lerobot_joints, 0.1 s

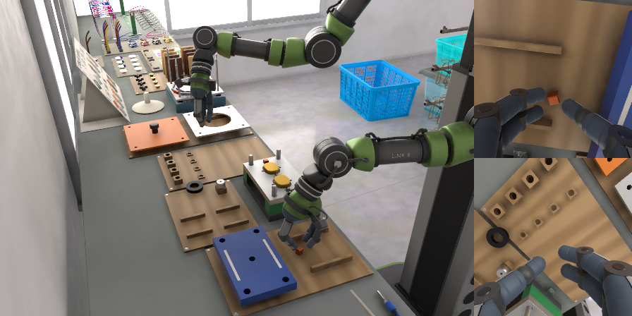R joints 26 25 74 40 -91 103, 606 -396 166, 0 0 -100, -57 -82 0, 15, tips 0 -17 146, 12 14 146, -12 15 146. L joints -18 2 85 -13 -52 -155, 511 93 45, -5 -3 -100, 100 2 -6, 18, tips 0 18 145, 12 -17 146, -12 -17 147. Torso joints 784. Base. Camera 888 746 737, -28 -81 -52, -94 34 -3
{"right_j1.pos": 25.7, "right_j2.pos": 24.9, "right_j3.pos": 74.0, "right_j4.pos": 39.6, "right_j5.pos": -91.1, "right_j6.pos": 102.6, "right_grip.pos": 12, "right_thumb_x.pos": 0.0, "right_thumb_y.pos": -16.7, "right_thumb_z.pos": 145.8, "right_index_x.pos": 11.5, "right_index_y.pos": 14.4, "right_index_z.pos": 146.1, "right_middle_x.pos": -11.5, "right_middle_y.pos": 15.4, "right_middle_z.pos": 146.4, "left_j1.pos": -18.3, "left_j2.pos": 1.8, "left_j3.pos": 85.5, "left_j4.pos": -13.0, "left_j5.pos": -52.3, "left_j6.pos": -155.2, "left_grip.pos": 15, "left_thumb_x.pos": 0.0, "left_thumb_y.pos": 18.4, "left_thumb_z.pos": 145.2, "left_index_x.pos": 11.5, "left_index_y.pos": -16.7, "left_index_z.pos": 146.3, "left_middle_x.pos": -11.5, "left_middle_y.pos": -17.5, "left_middle_z.pos": 147.0, "t1.pos": 783.6, "forward.pos": 0.0, "left.pos": 0.0, "turn_left.pos": 0.0}

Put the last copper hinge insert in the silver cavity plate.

{"right_j1.pos": 25.7, "right_j2.pos": 24.9, "right_j3.pos": 73.9, "right_j4.pos": 39.6, "right_j5.pos": -91.1, "right_j6.pos": 102.6, "right_grip.pos": 11, "right_thumb_x.pos": 0.0, "right_thumb_y.pos": -16.7, "right_thumb_z.pos": 145.8, "right_index_x.pos": 11.5, "right_index_y.pos": 14.7, "right_index_z.pos": 146.2, "right_middle_x.pos": -11.5, "right_middle_y.pos": 15.5, "right_middle_z.pos": 146.4, "left_j1.pos": -17.5, "left_j2.pos": 2.1, "left_j3.pos": 83.8, "left_j4.pos": -8.8, "left_j5.pos": -49.8, "left_j6.pos": -162.5, "left_grip.pos": 15, "left_thumb_x.pos": 0.0, "left_thumb_y.pos": 17.9, "left_thumb_z.pos": 145.2, "left_index_x.pos": 11.5, "left_index_y.pos": -16.6, "left_index_z.pos": 146.3, "left_middle_x.pos": -11.5, "left_middle_y.pos": -17.4, "left_middle_z.pos": 147.0, "t1.pos": 783.6, "forward.pos": 0.0, "left.pos": -0.1, "turn_left.pos": 0.0}
